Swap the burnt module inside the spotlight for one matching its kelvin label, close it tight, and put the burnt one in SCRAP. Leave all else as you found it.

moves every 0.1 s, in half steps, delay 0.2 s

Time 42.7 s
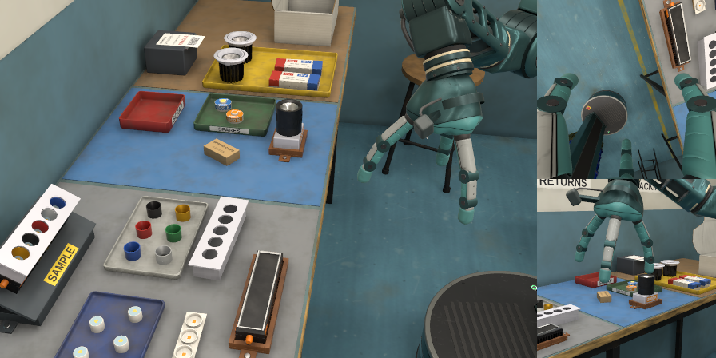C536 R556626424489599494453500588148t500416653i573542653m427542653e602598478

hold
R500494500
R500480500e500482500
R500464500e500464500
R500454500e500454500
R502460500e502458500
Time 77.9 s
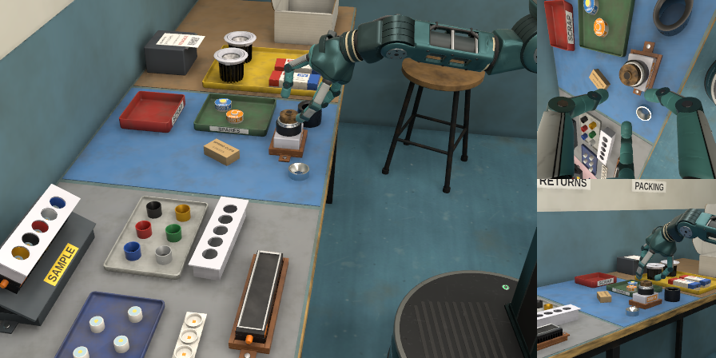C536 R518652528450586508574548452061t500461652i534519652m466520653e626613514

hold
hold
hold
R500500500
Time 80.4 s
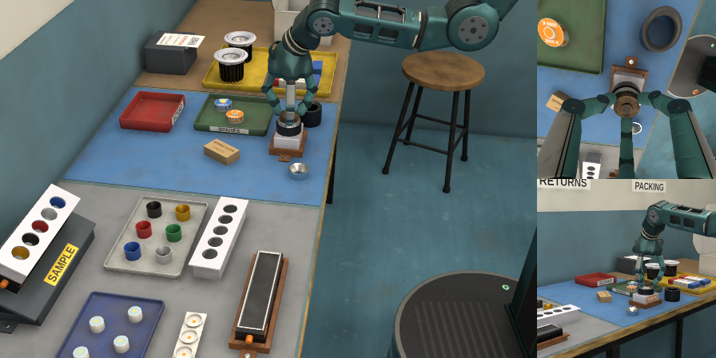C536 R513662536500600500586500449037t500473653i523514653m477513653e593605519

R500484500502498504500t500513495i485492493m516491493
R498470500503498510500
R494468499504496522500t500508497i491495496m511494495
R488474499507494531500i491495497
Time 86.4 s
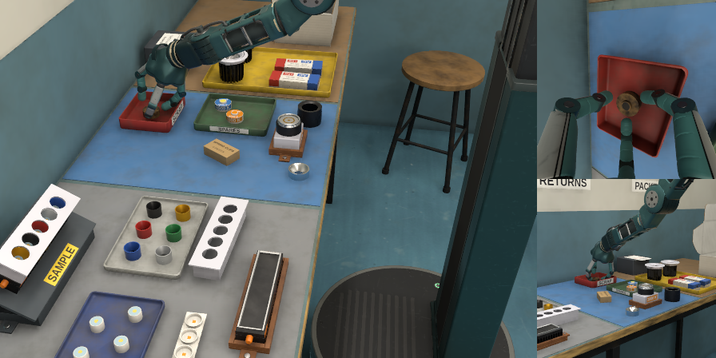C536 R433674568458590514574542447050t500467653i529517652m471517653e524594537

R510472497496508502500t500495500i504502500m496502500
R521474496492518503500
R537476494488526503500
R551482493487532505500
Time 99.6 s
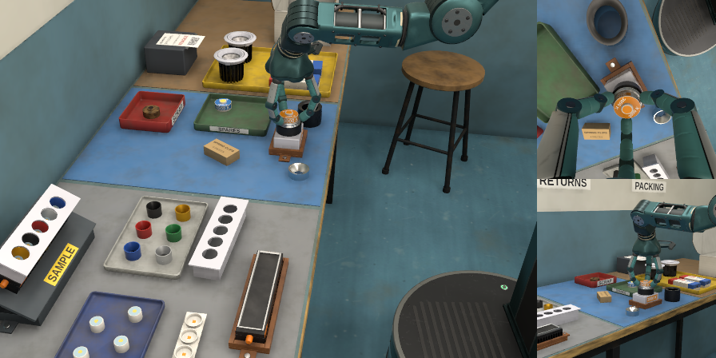C536 R512663536500600500533500406044t500470652i527516652m474515652e584600516

R500482500500498500500t500492500i507504500m493504500
R500466500500496502500t500492500m493504500
R502466496503486508500
R505478494507476513500
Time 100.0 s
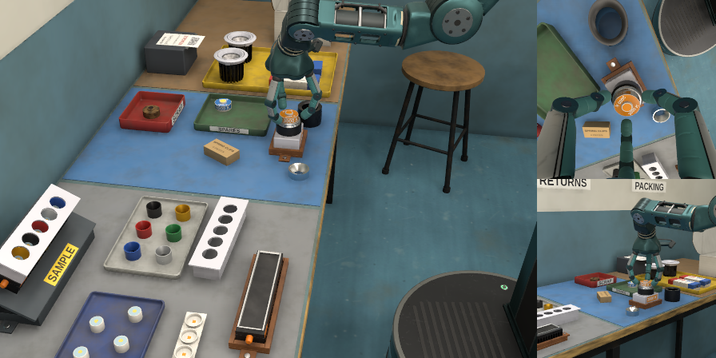C536 R512660536500600500534500406056t500464652i531518652m469518652e584600516

R507488491507470515500
R507492489506468517500
R508496485506468517500
R508498485508468517500
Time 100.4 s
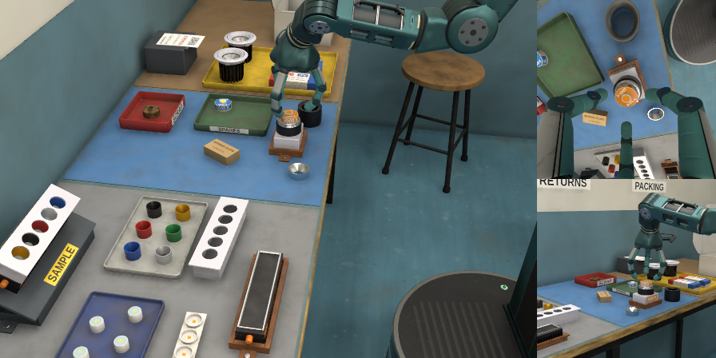C536 R513656534490599503550508413063t500460652i534520652m465520652e591604515

R508498485508470517500
R510500483506470519500
R510502481506468519500
R510502481506468517500
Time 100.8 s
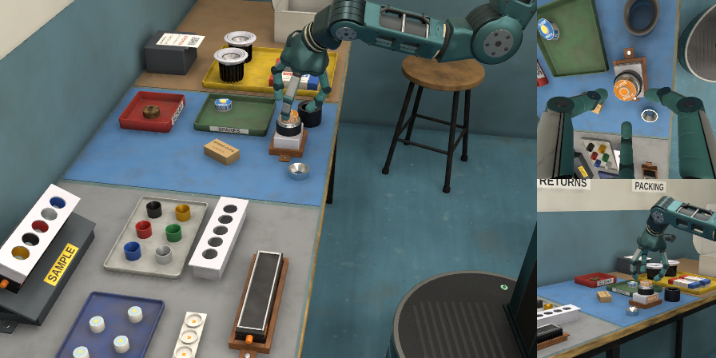C536 R514655531477597505566519428063t500460652i534520652m465520652e603609514

R510504481506468517500
R510506479506468517500
R512508477506470517500
R513508473506470517500
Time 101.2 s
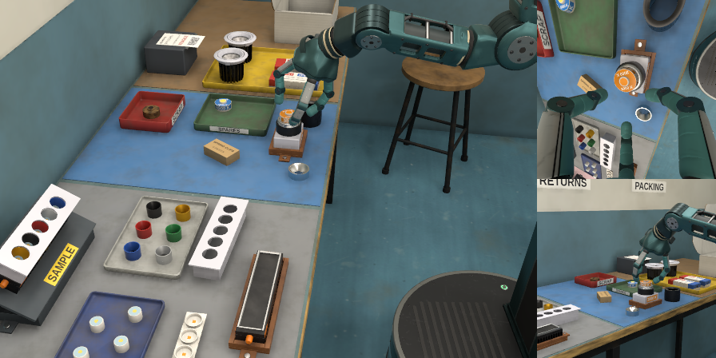C536 R516656527464593503578532446063t500460652i534520652m465520652e614612514

R515512467506470519500
R518520458506472517500
R524534442503482510500
R527546434
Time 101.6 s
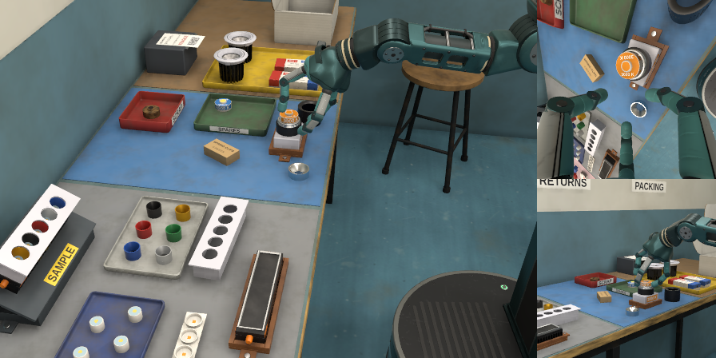C536 R518657521453588499583544465063t500460652i534520652m465520652e625613514

R522548446
R514540465500500500500
R506522484
hold
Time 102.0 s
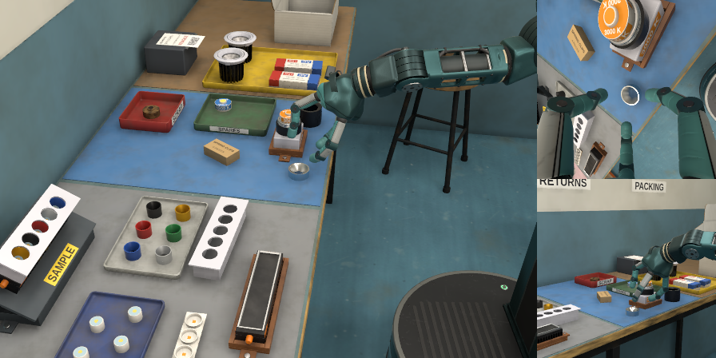C536 R523666509450587497583547471063t500460652i534520652m465520652e631613514

hold
hold
hold
hold
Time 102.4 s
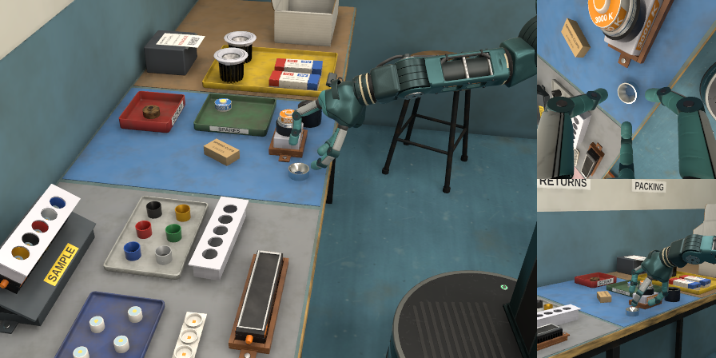C536 R523668508450587497583547471063t500460652i534520652m465520652e631613514

hold
R492502501501500492500t500505500i496498500m504498500
R486504501502500484500
R480506498502500476500t500505500m504498500
R480510498501500468500t500501500
R480512498501500466500t500505499i494497499m506496499
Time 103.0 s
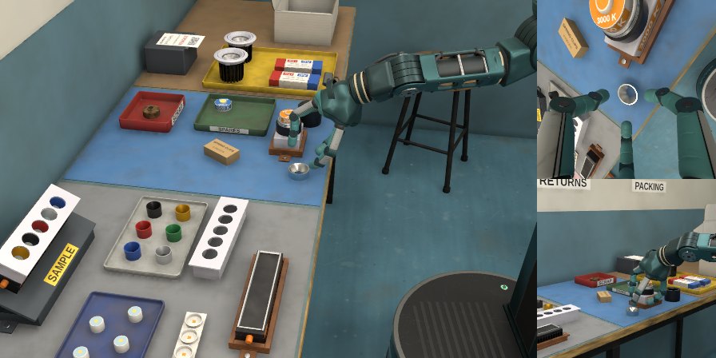C536 R522668508455589497586542471057t500464652i532519652m468519652e627613514

R482512498501500466500t500501500i500500501m501500500
R486514499504500464500t500504499i496497499m505497499
R488516499503500466500t500499501i501501501m499501501
R492516499501500470500
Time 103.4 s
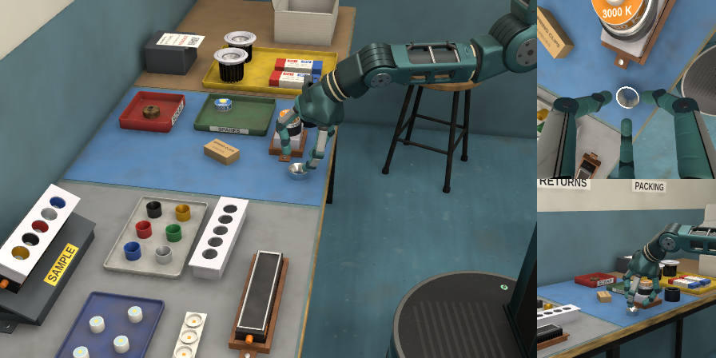C536 R518671508477597498593522471048t500468652i528516652m472516652e614612512

R496516500500500478500
R498520500501500488500t500499500m499501500
R500524500t500503500i497498500m503498500
R500518500500500500500t500506500i495497500m505497500
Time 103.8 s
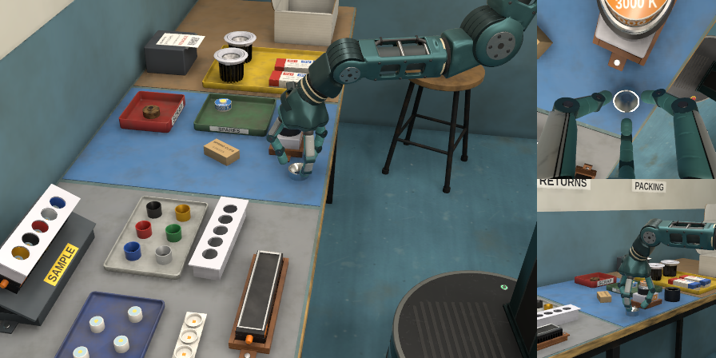C536 R517674507496600499596503471050t500467653i529517653m472516653e600608510

hold
Rt500506500i495497500m505497500
Rt500505500i495497500m505497500
Rt500503499i497498499m504498499
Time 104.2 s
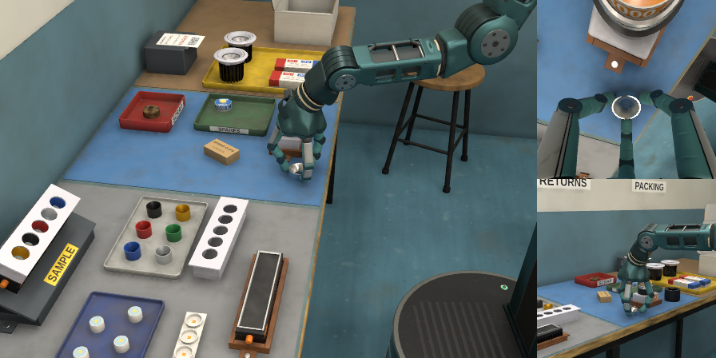C536 R517678507500600500596500471041t500471653i525515653m475514653e598607510

R500502500t500506497i492496496m508495496
Rt500510496i488493494m513493494
Rt500510496i487493494m513492494
R500496500
R502474502500502504500
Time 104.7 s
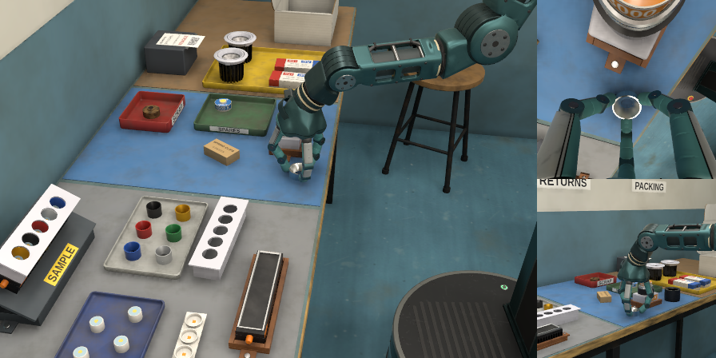C536 R517678507500600500596500471037t500474652i524514652m477513653e598607510

R502450504499502510500
R501434514500504520500
R500430524499508530500
R498434538498510536500
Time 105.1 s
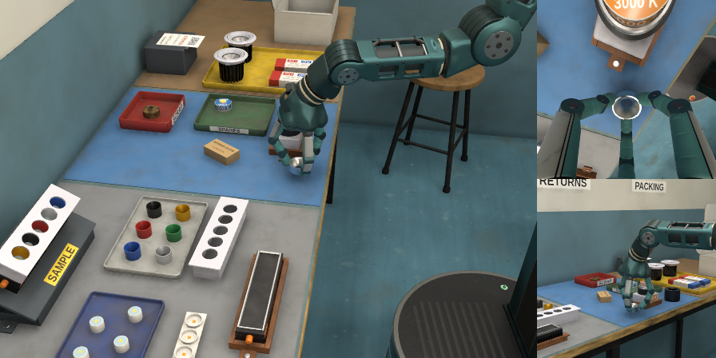C536 R517675508498600500596502470037t500474652i523513652m477513653e601608511

R495440550499510534500
R489446569502514524500
R484452583501518508500
R482466579501518488500
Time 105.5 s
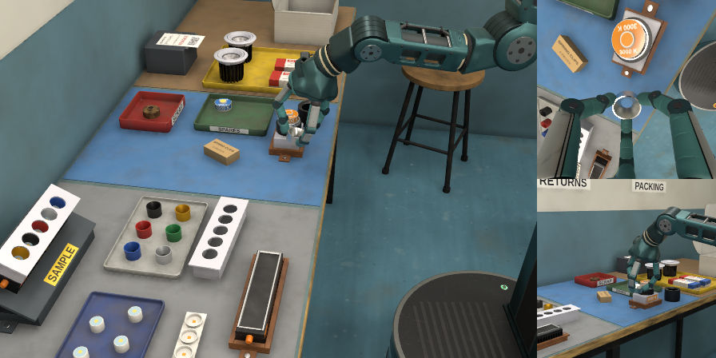C536 R516661514476597500591522465037t500474652i523513652m477513653e613612513

R484482563499514472500
R487494545495510465500
R491500533495508465500
R494504519497506472500
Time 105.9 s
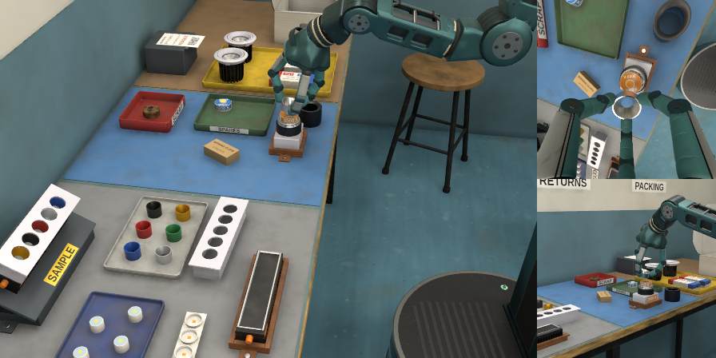C536 R513652531478598503586521454037t500474652i523513652m477513653e606610516

R497506510498504482500
R500504504499502490500
hold
hold
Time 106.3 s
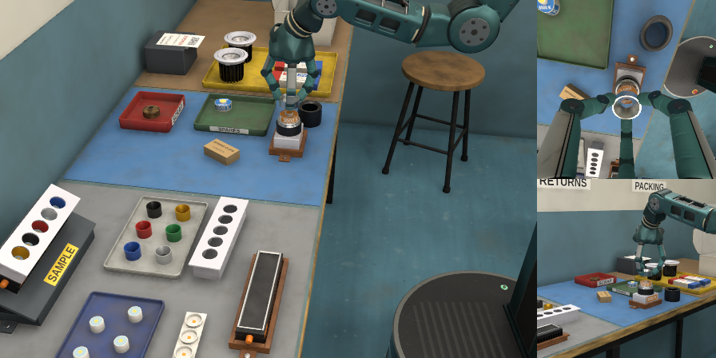C536 R512653535497600500587502450037t500474652i523513652m477513653e593605519

hold
hold
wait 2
R500514500
R500526500
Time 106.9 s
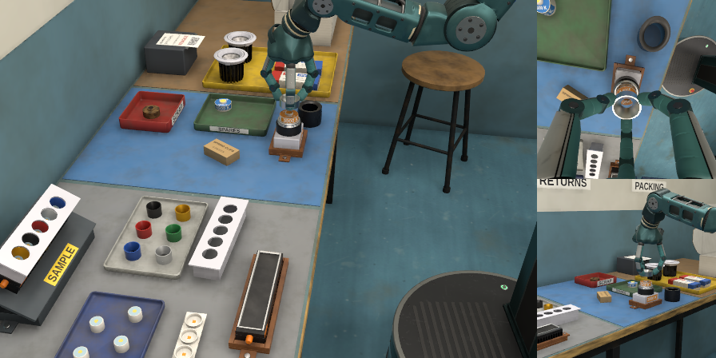C536 R512653536500600500586500450037t500474652i523513652m477513653e592605519

R500528500
R500522498
R500514498
hold
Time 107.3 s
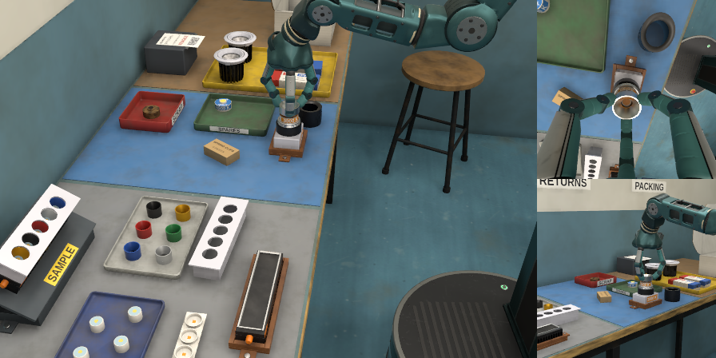C536 R512657536500600500586500450037t500474652i523513652m477513653e593605519

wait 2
Rt500507498i491495497m510494496
Rt500502499i497498499m503498499
Rt500499500i501500500m499500500
Rt500499500m499501500
Rt500498500i501501500m499501500
Rt500498500i502501500m498501500
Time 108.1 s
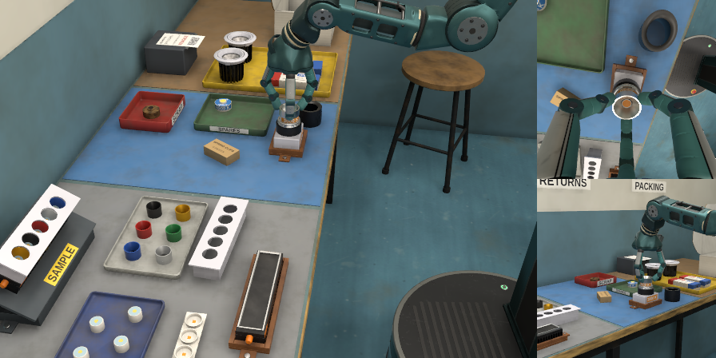C536 R512658535500600500586500450040t500472653i525514652m475514653e593605519

Rt500494500i505503500m495503500
Rt500495500
Ri503501500m497502500
hold
R500496500t500498500i502501500m498501500
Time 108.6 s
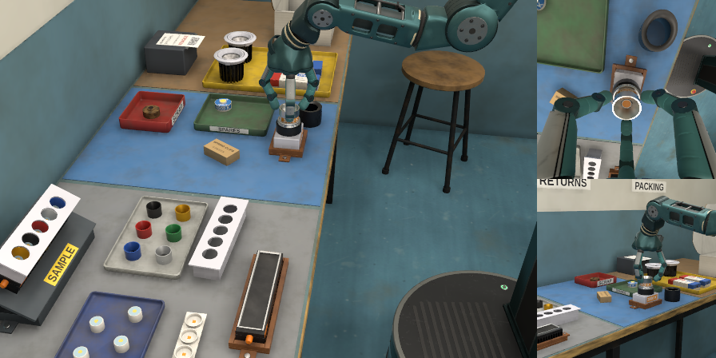C536 R512659535500600500586500450049t500467653i529516652m472516653e593605519

R500482502500502502500t500492500i507504500m493504500
R502466502501502506500t500487500i511507500m489506500
R507466507506504517500t500488500i510506500m490506500
R515474514511506525500i507504500
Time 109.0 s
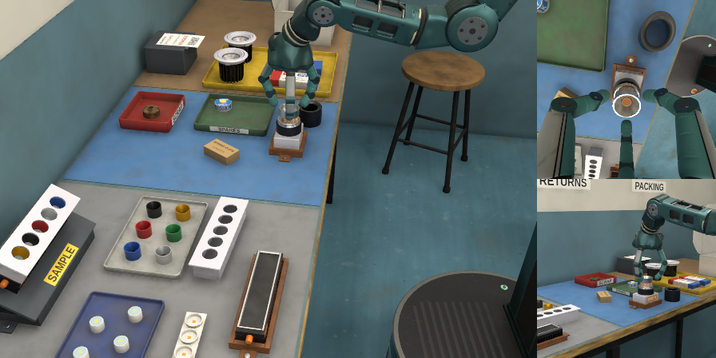C536 R512657536500600500586500449056t500463653i531518653m469518653e593605519

R522482520513506531500
R526488525513506533500
R529496529513508533500
R533502535513508533500
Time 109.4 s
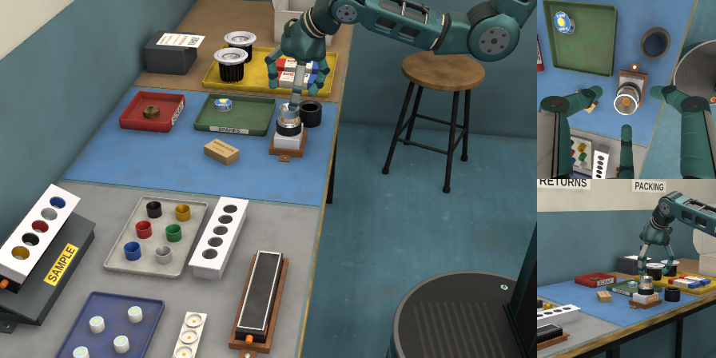C536 R515651539481598508582521447079t500452653i541524653m459524653e603609517

R540508544513506531500
R547516553511506529500
R550532559506504519500
R550544559
